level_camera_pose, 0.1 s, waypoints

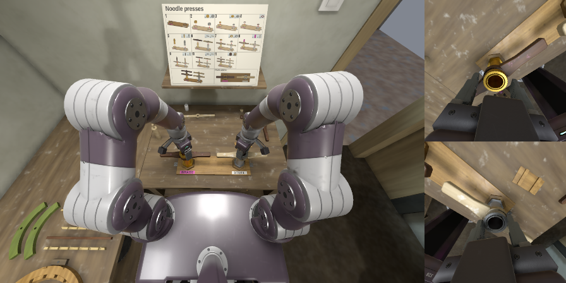R 147 612 336, 0 100 -1, 67 1 75, 51. L -134 611 339, 0 100 0, 64 0 -77, 70. Base. Head 0 57. Camera 759, 0 84 55, 100 0 0
R537653334500600499567501575051 L467653335500600500564500423070 B500500500 E500500

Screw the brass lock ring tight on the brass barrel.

R537653334500600500584500554045 L467653335501600500583499444070 E495499
